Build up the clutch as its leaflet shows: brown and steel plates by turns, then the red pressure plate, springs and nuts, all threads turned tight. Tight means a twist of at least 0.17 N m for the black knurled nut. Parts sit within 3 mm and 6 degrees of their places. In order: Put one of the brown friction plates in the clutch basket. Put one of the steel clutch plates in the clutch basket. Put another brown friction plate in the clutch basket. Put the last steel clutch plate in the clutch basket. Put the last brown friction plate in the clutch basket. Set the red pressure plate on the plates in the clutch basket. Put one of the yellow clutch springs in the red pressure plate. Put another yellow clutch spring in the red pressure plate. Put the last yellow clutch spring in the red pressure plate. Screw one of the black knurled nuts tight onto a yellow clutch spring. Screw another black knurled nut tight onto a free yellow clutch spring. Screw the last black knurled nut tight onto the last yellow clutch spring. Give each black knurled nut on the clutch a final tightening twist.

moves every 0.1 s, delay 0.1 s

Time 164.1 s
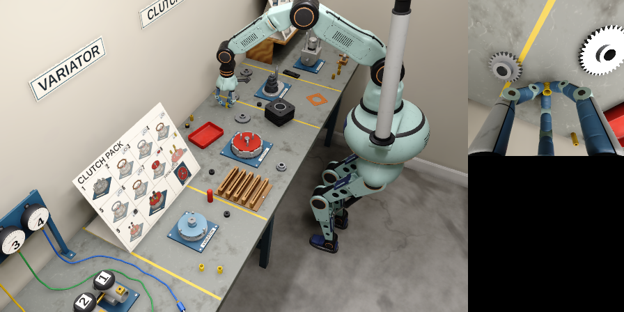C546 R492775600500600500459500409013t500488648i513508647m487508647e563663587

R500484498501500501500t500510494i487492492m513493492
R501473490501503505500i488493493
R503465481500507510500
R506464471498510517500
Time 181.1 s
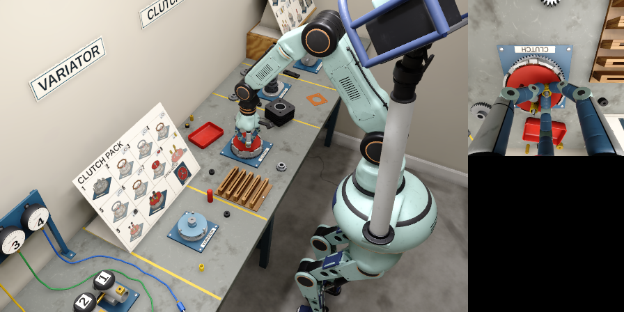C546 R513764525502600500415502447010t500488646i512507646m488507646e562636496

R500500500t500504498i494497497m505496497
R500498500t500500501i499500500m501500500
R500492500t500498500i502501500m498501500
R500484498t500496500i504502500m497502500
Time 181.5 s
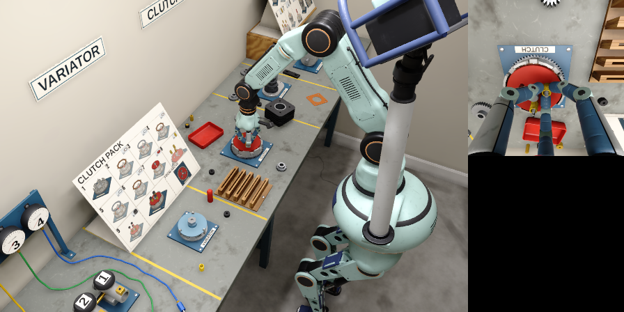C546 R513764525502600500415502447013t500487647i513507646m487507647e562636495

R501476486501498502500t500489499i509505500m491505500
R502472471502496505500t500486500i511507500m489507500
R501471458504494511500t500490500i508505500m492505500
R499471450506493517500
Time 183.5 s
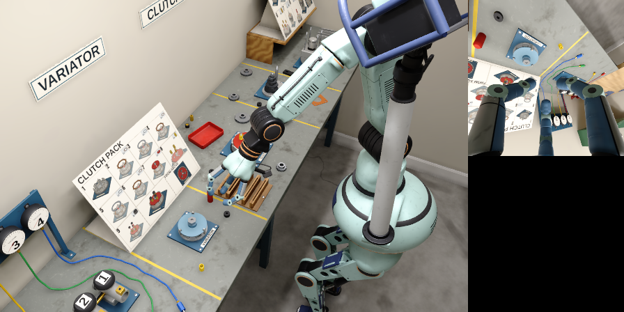C546 R489724423452584476474460412039t500473646i524514646m476514646e586618466

R474531454505488490500
R475539460508488483500
R478546468512489480500
R482550477516490480500
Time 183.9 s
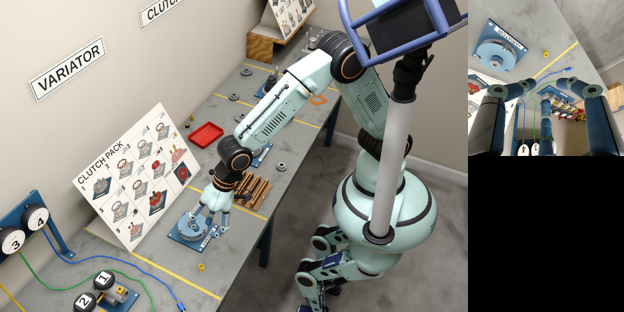C546 R479738404473594478484473405039t500473646i524514646m476514646e564629454

R487553485517491483500
R491552492515492487500
R495544496509494492500
R498536498504496496500
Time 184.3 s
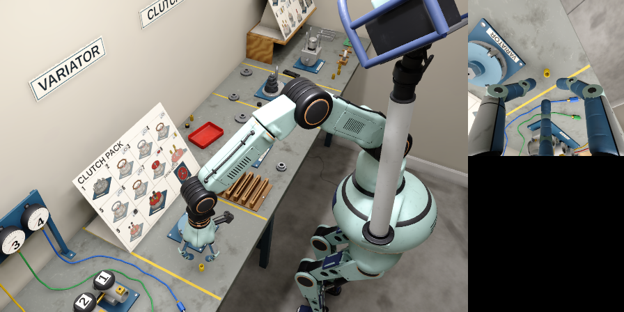C546 R475761399498600498493498400039t500473646i524514646m476514646e544652439

R499523500501498499500
R500515501500499500500
R500506500
R500502500
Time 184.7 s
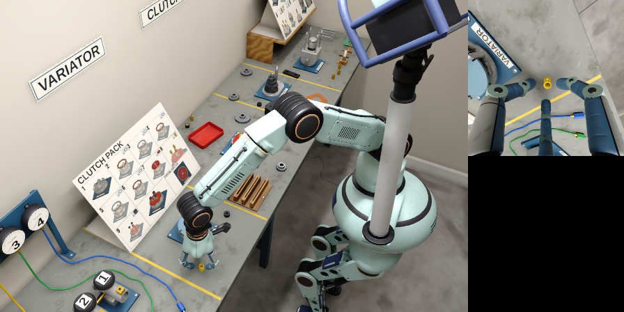C546 R475770399500600500496500400039t500473646i524514646m476514646e539661435

hold
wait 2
R501504499t500505500i496498500m504498500
R501509498
R501511498t500505500m504498500
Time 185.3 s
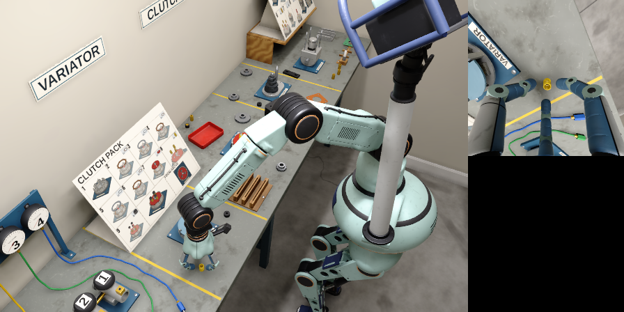C546 R475772399500600500496500400035t500475647i523513646m477513646e539661435

R500510499t500505500i496498500m504498500
R500507499t500505500i496498500m504498500
R500503500t500505500i496498500m504498500
R500501500t500505500i496498500m504498500
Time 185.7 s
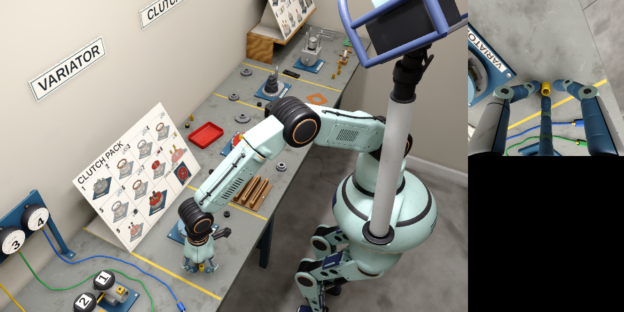C546 R475775398500600500496500400024t500481646i518511646m482511646e538663434

Rt500505500i496498500m504497500
Rt500505500i496498500m504497500
Rt500505500i496497500m504497500
Rt500505500i496497500m504498500
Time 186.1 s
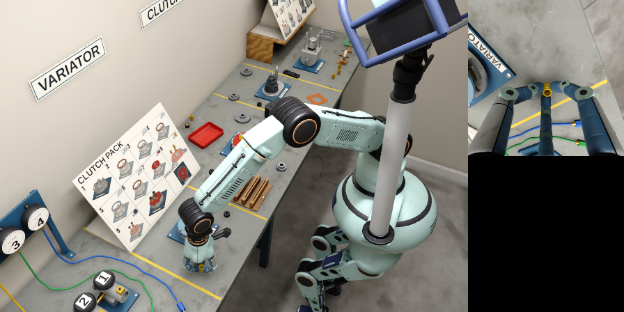C546 R475775398500600500496500400014t500487647i514509647m486508647e538663434

R500498500t500502499i498498499m503499499
R500491500t500505497i493496496m507496496
R501481500t500508495i489493493m512493493
R503464503498503503500t500509495i488493493m512493493
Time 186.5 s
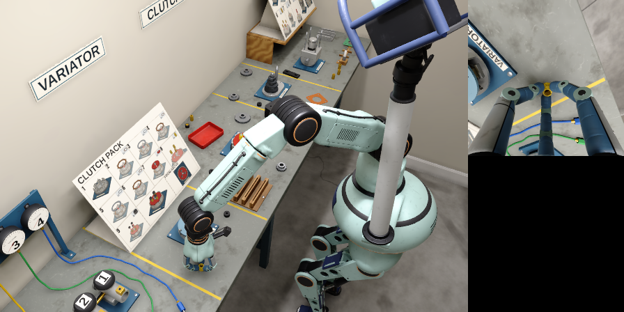C546 R475773398500600500496500400011t500488647i513508647m488507647e538662434

R505451507495507506500
R511444514489509510500m511493493
R516443521484509514500i489494494
R522447529484510517500
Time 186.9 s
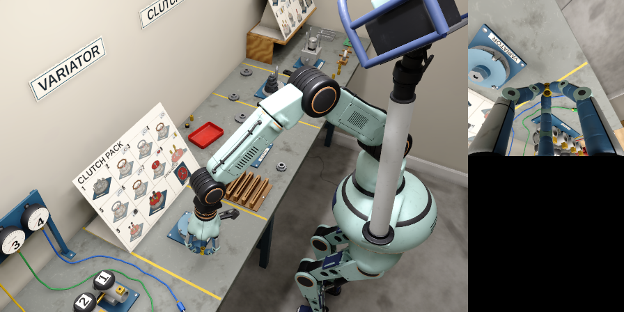C546 R477755401490599492488491401010t500489646i513507646m488507646e548646442

R527453536487511517500
R531464542492511512500
R533473547495511508500
R533484551498511503500
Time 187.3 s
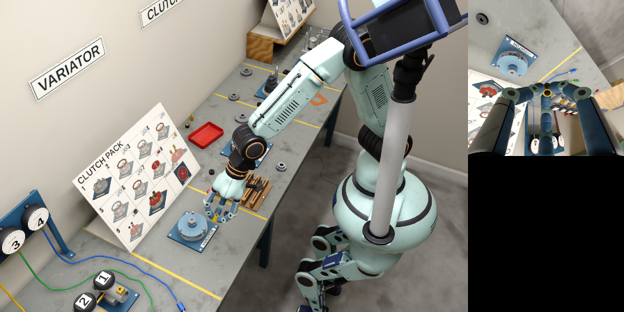C546 R489733418463590477477467409010t500489646i513507646m488507646e572624459

R532493554501512499500
R529502556502512498500
R527508556503512498500
R525513557503512498500
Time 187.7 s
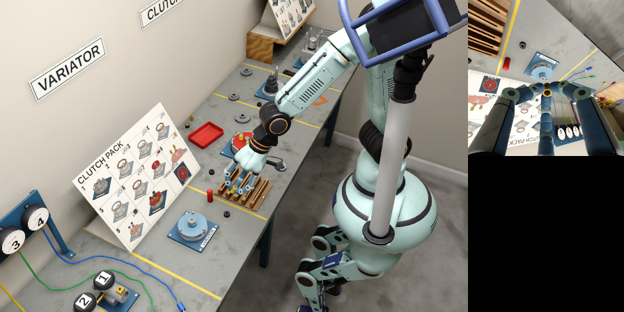C546 R500730438459589482463465414010t500489646i513507646m488507646e590617469

R523516559504512498500
R519518560504513499500
R516519560505513499500
R514520560505512498500
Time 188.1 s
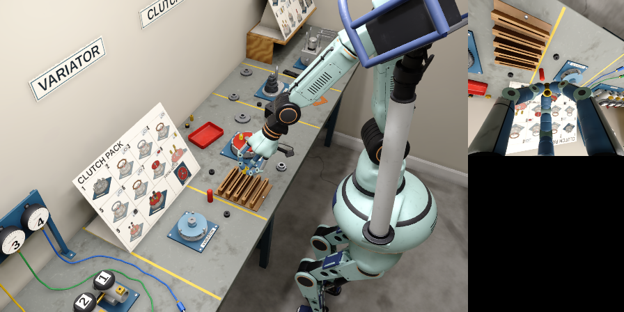C546 R511736467457590495446470422010t500489646i513507646m488507646e597616472

R512519561505512497500
R510518564504512492500
R507517565502511487500
R504515565500510482500
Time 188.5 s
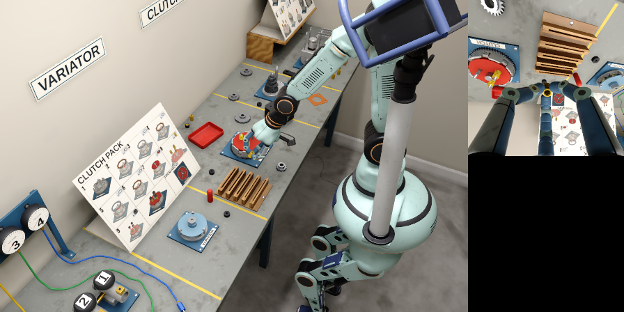C546 R516743489462592506433476430010t500489646i513507646m488507646e593617474

R502513566498510479500
R501511565495510480500i488494493m510493494
R500510563494509483500
R500508555495507488500
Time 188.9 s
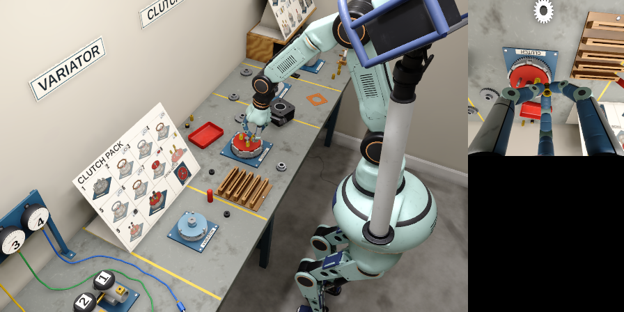C546 R518749520491600504418495442010t500489646i512507646m488507646e579623485

R500507543497505493500
R500509525
R500510509
R499507501
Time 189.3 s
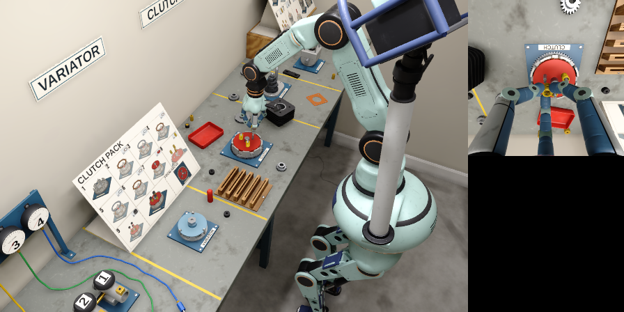C546 R519753535500600500415500447010t500489646i512508646m487506646e570630496

hold
hold
hold
Rt500509495i490494494m511494494
hold
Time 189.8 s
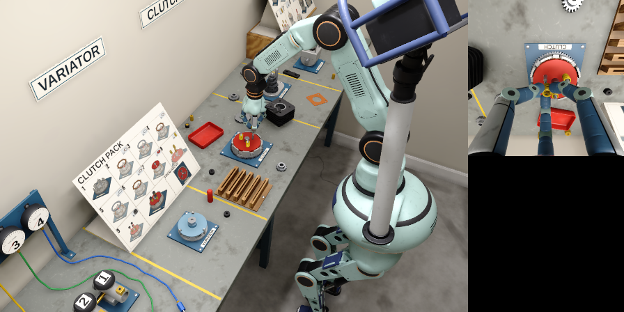C546 R518754535500600500415500447010t500489646i512508646m488506646e569631496

hold
R501502501501500499500
R502504502
R502506501
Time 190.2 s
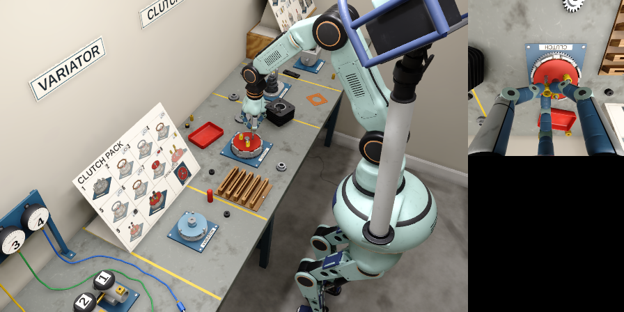C546 R519754535501600501415501447010t500489646i512508646m488507646e569631496

R501507500
R500509500
R500511500
R500512500
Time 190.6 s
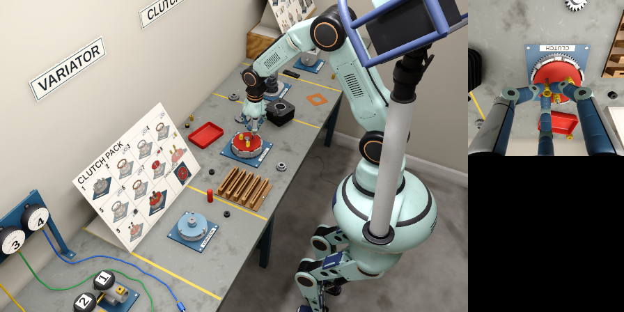C546 R519758535501600501415501447010t500489646i512508646m488507646e568633497

R500512500
R500511500
R500509500
R500506500
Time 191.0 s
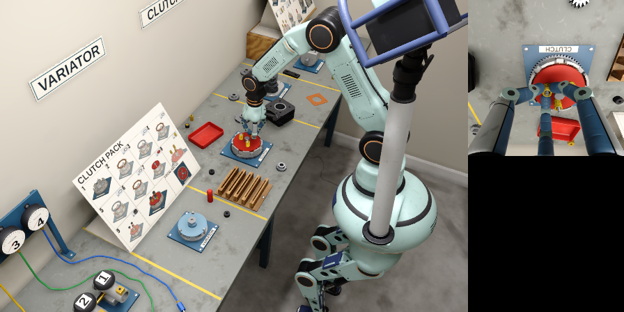C546 R519763536501600501415501447010t500489646i512508646m488507646e565635499

R500503500
R500502500
hold
R500500500
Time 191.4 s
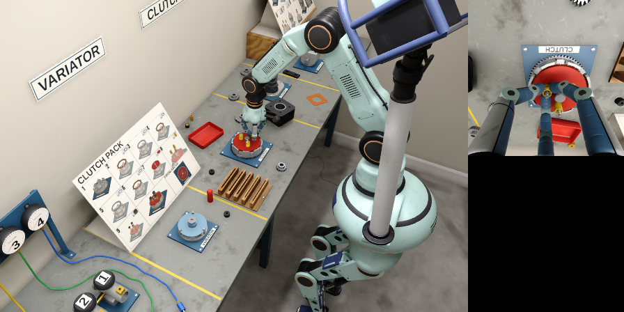C546 R519764535501600501415501447011t500489646i512508646m488507646e564636500

hold
Rt500506497i492495496m508495496
Rt500502499i497498499m503498499
R500498500t500499500i501501500m499501500
R500490500t500497500i503502500m497502500
R499480499501499500500t500495500i504503500m496502500
R493468494503493503500t500482500i514508500m486508500
R485461486506485508500t500484500i511506500m489507500
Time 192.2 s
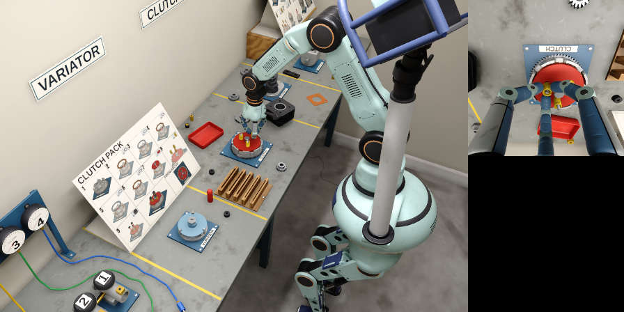C546 R519760535501600502415501447017t500485646i515509646m485508646e567634498

R472466475509477513500t500489500i508504500
R461477466511471516500m497502500
R454490460508467511500
R453501459505465503500
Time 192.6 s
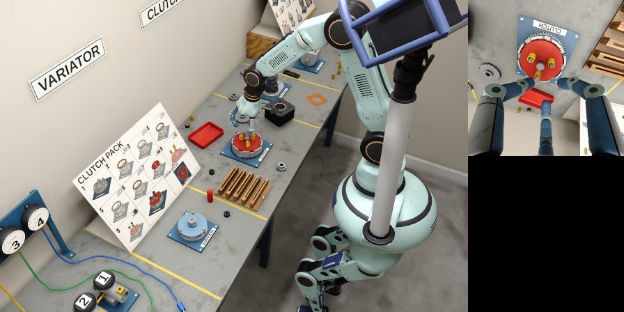C546 R507746526482598511436497423043t500470646i526515646m474515646e575625487

R453513460504464499500
R456524461503465496500
R463535466500467488500
R470544473499470481500
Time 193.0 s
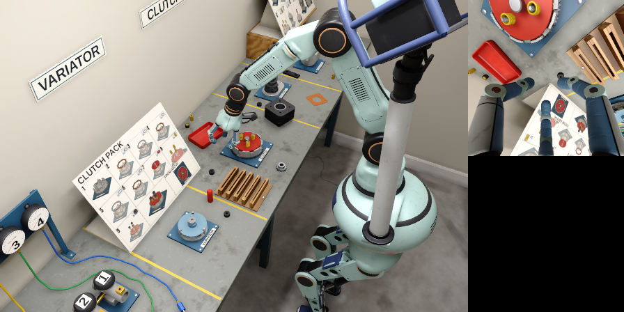C546 R487750508477597507483503401044t500470646i526515646m474515646e564631484

R480545483498477483500
R490539492498484489500
R497527497499492495500
R500517499
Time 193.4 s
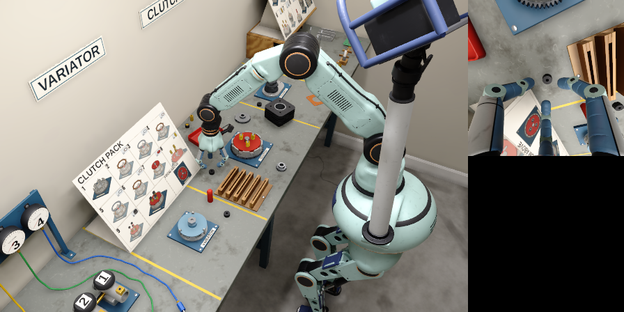C546 R479768500499600500520500402044t500470646i526515646m474515646e544648485

R500507500500500501500
hold
R500500501
hold
